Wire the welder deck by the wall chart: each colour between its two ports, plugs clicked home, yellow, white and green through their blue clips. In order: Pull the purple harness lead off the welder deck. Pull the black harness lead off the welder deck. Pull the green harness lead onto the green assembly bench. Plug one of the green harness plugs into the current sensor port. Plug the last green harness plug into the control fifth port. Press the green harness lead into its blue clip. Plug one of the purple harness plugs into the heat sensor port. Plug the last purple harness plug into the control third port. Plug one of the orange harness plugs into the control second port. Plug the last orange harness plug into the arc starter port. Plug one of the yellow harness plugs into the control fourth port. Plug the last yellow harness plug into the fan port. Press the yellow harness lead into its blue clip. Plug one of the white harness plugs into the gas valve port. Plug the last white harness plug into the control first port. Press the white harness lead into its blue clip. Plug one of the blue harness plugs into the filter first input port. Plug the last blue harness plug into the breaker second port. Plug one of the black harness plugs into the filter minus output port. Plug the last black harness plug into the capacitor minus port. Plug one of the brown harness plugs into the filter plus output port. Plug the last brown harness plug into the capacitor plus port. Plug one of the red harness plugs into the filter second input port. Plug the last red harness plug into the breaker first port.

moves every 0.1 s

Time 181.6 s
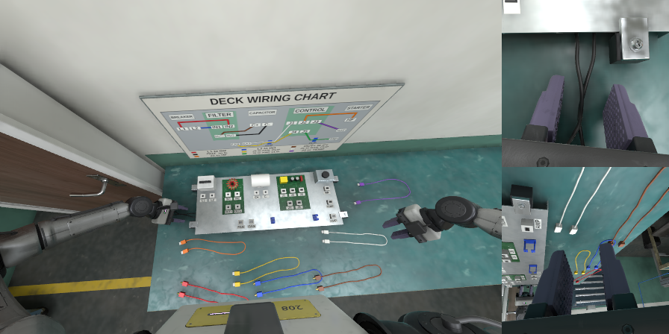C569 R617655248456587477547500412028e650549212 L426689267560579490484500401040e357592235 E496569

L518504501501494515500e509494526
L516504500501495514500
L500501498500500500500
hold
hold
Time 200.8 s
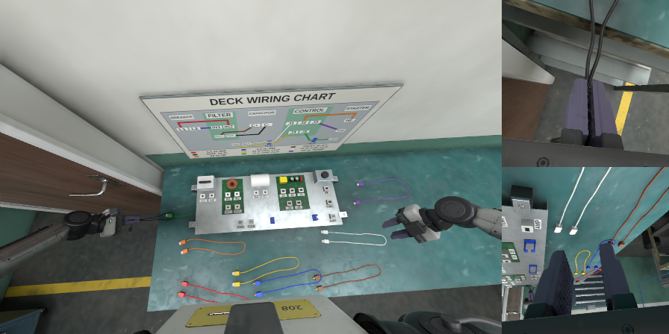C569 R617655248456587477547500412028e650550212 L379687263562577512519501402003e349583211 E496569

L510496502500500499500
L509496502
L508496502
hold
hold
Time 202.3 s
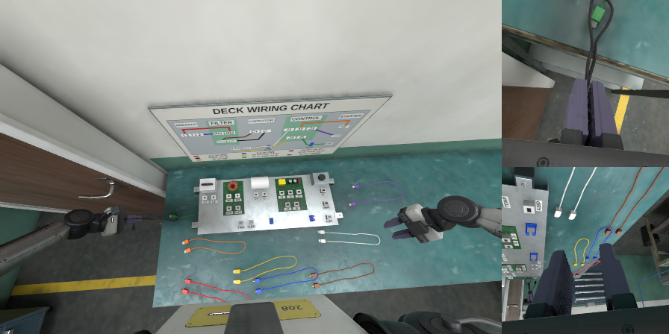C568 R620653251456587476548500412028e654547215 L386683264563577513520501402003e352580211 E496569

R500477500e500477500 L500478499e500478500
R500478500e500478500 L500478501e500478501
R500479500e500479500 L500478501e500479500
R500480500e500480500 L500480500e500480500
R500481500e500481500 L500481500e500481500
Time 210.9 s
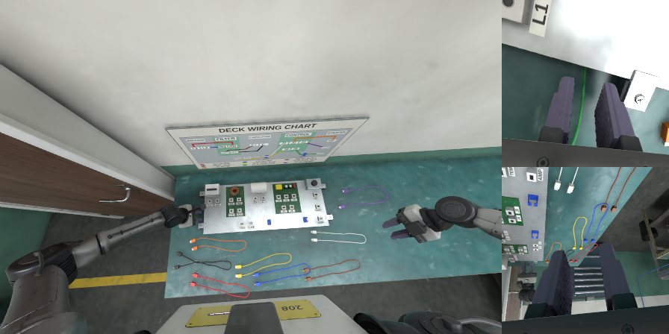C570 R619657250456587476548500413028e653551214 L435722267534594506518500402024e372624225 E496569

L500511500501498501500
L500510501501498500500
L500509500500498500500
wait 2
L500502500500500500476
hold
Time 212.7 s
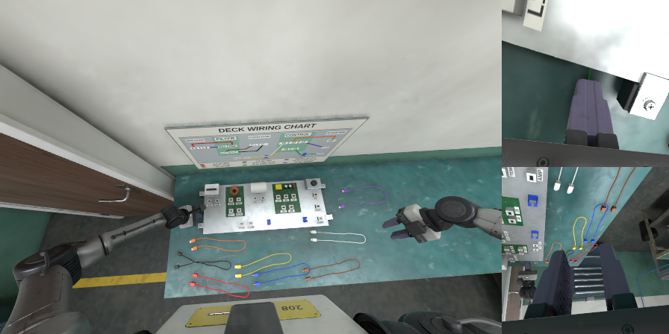C570 R620657250456587476548500413028e653551214 L434725267534594507520501402000e373625225 E496569

L471500497500504501500
L467500497500504501500
L466500497500503501500
L467500497500503500500
L466499497500503500500
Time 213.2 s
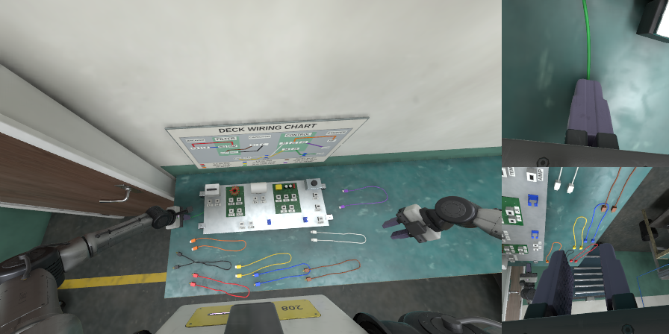C570 R619657250456587476548500413028e653551214 L418725265534594505514500401000e368619224 E496569

L464499497
L464499497500502500500
L463500497500502500500
L463500497500503500500
L464500497
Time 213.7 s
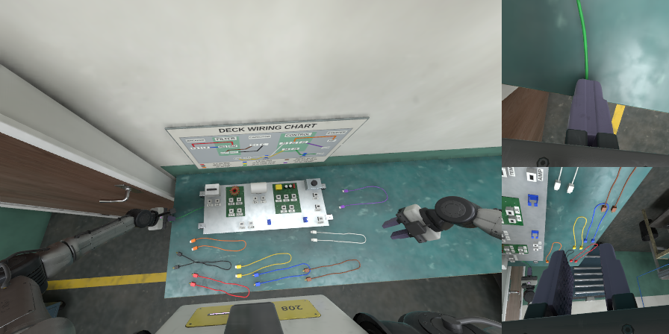C570 R619657250456587476548500413028e653551214 L399725263534594504509500400000e364614220 E496569

L467500497500502500500
L472500497e497496497
L479500498500501501500
L488500500
hold
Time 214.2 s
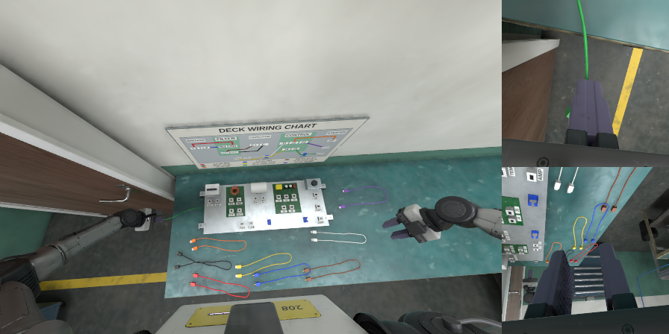C570 R619657250456587476548500413028e653551214 L386725262534594503507500400000e363612218 E496569

hold
L501500500
hold
L500500500500500500524
hold
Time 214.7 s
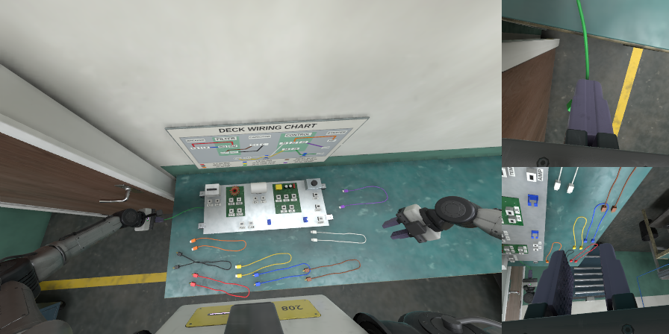C570 R619657250456587476548500413028e653551214 L387725262534594503507500400000e363612218 E496569

hold
hold
hold
hold
hold
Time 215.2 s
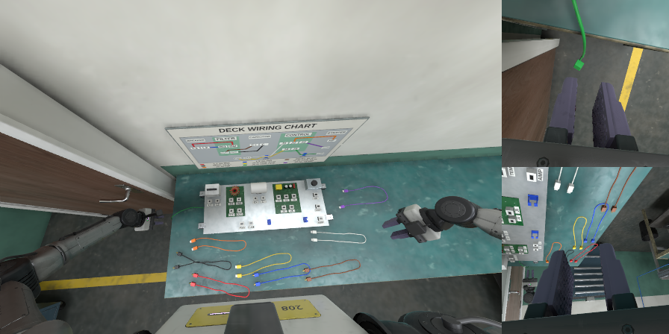C570 R619657250456587476548500413028e653551214 L386725262534594503507500400023e363612218 E496569

hold
L501499500
L502494500
L504488500
L508482501
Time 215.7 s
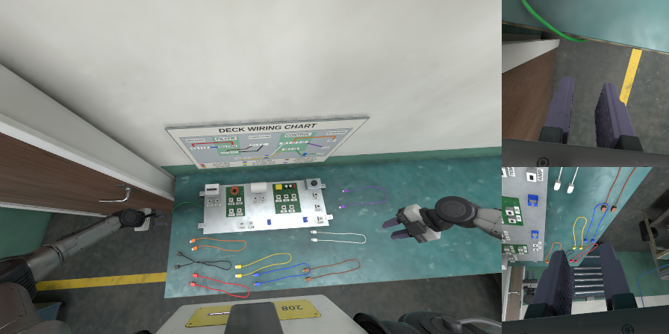C570 R619657250456587476548500413028e653551214 L387724262534594503507500400024e362610218 E496569

L515478502
L525478503
L533480503
L541486504
L546491505500500501500
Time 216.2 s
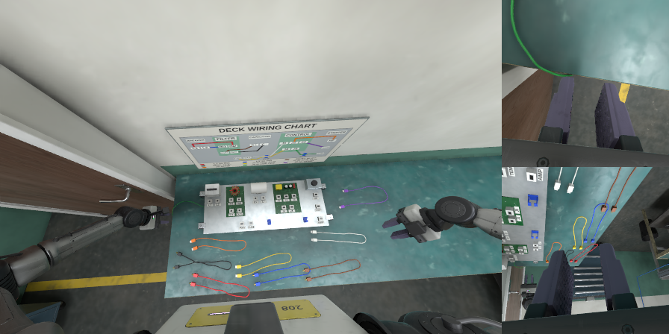C570 R619657250456587476548500413028e653551214 L401713264533594503507501400024e359605218 E496569

L550497505
L551501505500500502500
L550505505499500502500
L547509505499500503500e519524517
L539514504500500503500e520524516
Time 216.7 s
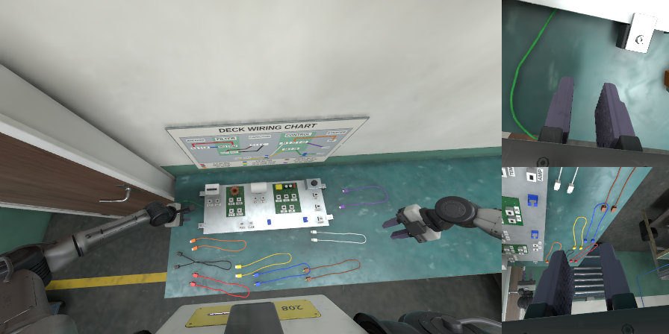C570 R619657250456587476548500413028e653551214 L426714266530596502507500400024e366615225 E496569

L529517503500500503500
L517516501500500503500
L509512501500500502500
L502507500
hold
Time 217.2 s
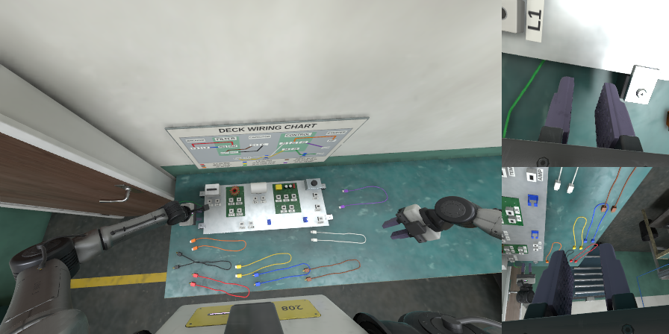C570 R619657250456587476548500413028e653552214 L435721267526597502507500400024e373623229 E496569

hold
L500499501500501500500
L498497507500504499500
L496495514500508498500
L493494521500513496500
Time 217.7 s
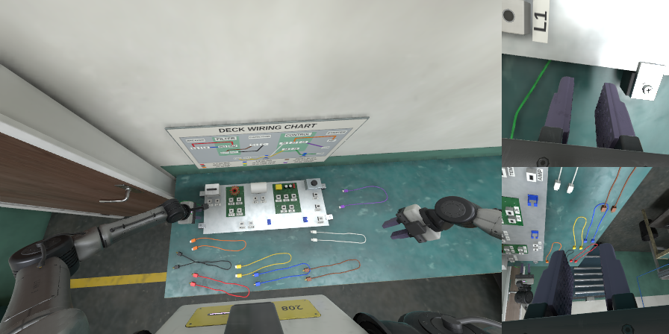C570 R619657250456587476548500413028e653551214 L434720270527596501501500400024e373622231 E496569

L493495525500517496500
L493500526499518496500
L495505524499518497500
L497512516499514497500
L498517509500508498500
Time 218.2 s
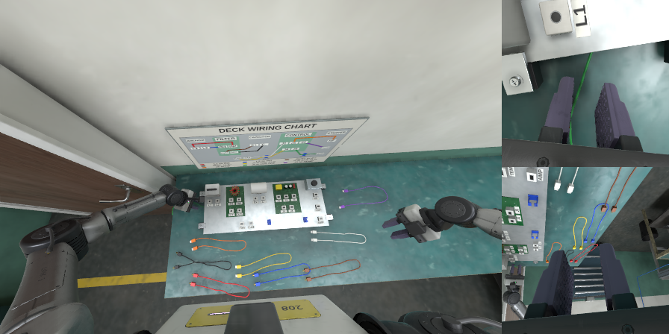C570 R619657250456587476548500413028e653552214 L431721282532594491472500404024e377621241 E496569

L498517503500504500500
L500512501
hold
L500502500
hold
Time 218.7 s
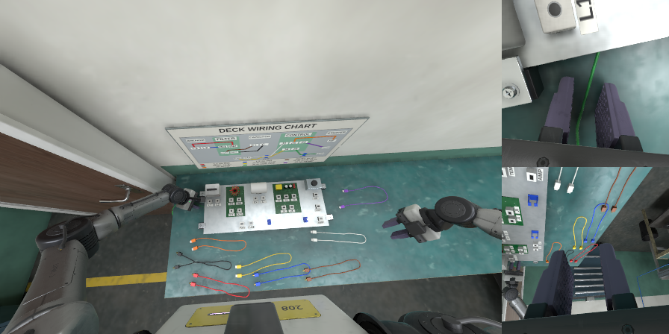C570 R619657250456587476548500413028e653552214 L431726282532594489469500405024e381624242 E496569

hold
L500502500500500500476
hold
hold
hold
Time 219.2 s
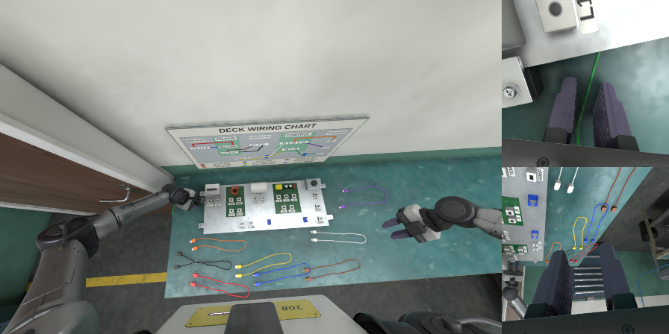C570 R619657250456587476548500413028e653552214 L431726283532594489469500405015e381624242 E496569

hold
hold
hold
hold
hold
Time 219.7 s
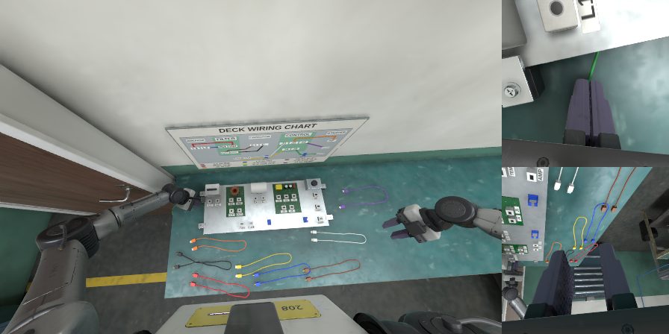C570 R619657250456587476548500413028e653552214 L431726283532594490469500405000e381624242 E496569

hold
L495501497500497500500
L488500495501495501500
L479499492501492503500
L473498491501490504500
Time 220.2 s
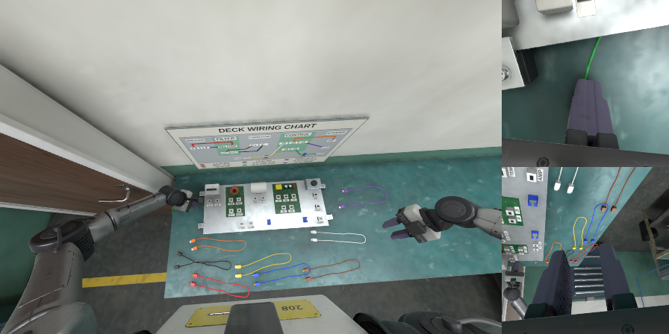C570 R619657250456587476548500413028e653551214 L427726281531595493475500403000e378623239 E496569

L471498490501490504500
L468498490501489505500
L466498488500489505500e485487487
L465499487500489505500e485487487
L463499487501491505500e486488486
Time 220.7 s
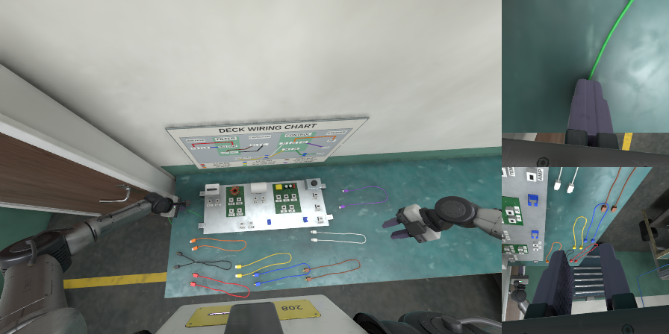C570 R619657250456587476548500413028e653552214 L410725275523597499494500400000e370617232 E496569

L462499486500493505500
L461498487500494506500
L460498487500495506500
L459498486500497506500
L458498486500497506500
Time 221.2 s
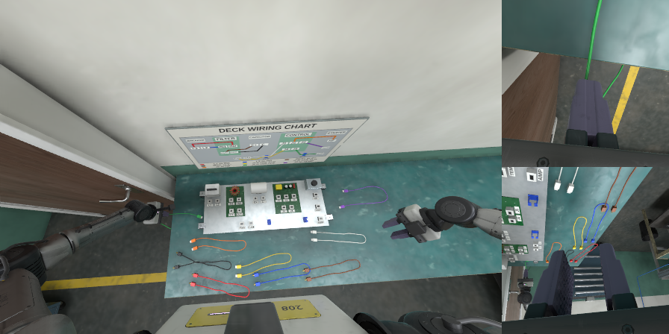C570 R619657250456587476548500413028e653551214 L392724269514599501504500400000e364611225 E496569

L458498487500498506500
L458497486499499506500
L460497487499499506500
L463498488500499506500
L471499491500500505500
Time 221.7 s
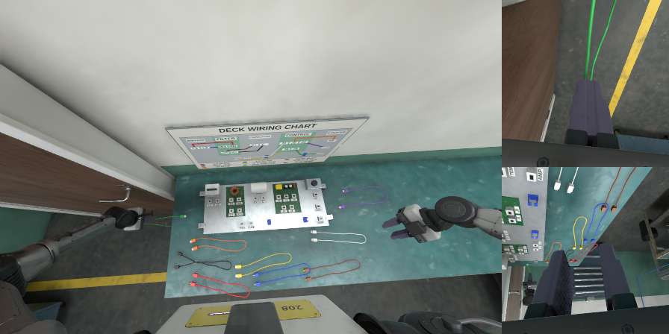C570 R619657250456587476548500413028e653552214 L369723262503600501507501400000e360606219 E496569

L478499493500500504500
L488499497
hold
L500500500
hold
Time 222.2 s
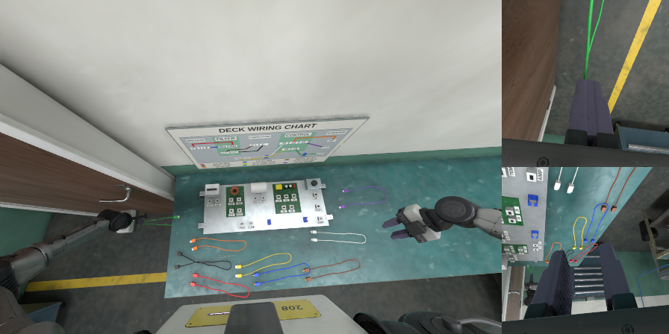C570 R619657250456587476548500413028e653552214 L363722260499600501507501400000e359605218 E496569

hold
hold
hold
L502493500
L505484500
L507475499
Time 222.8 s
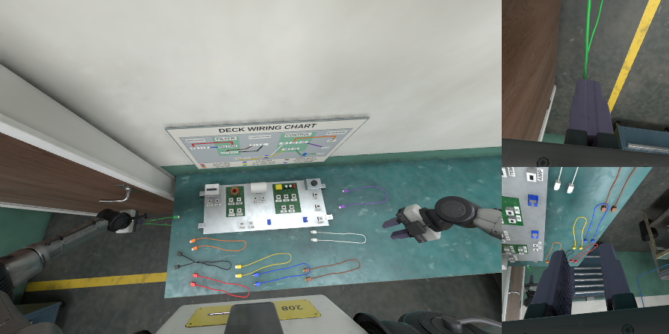C570 R619657250456587476548500413028e653551214 L364719259499600501507501400000e358603217 E496569

L510470499
L512465499
L515463499
L517462499
L519463499
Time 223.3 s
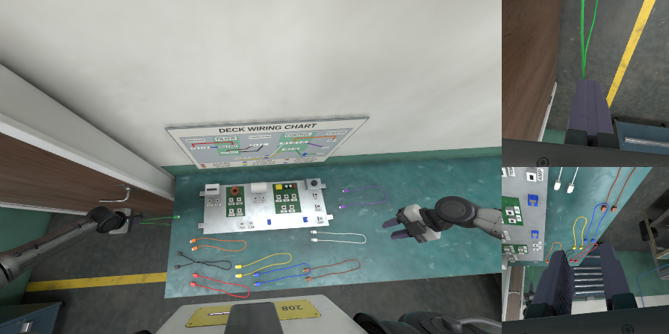C570 R619657250456587476548500413028e653552214 L370701259499600501507501400000e353591211 E496569

L520464499
L522466498
L523466498
L523466498
L521465497499500499500
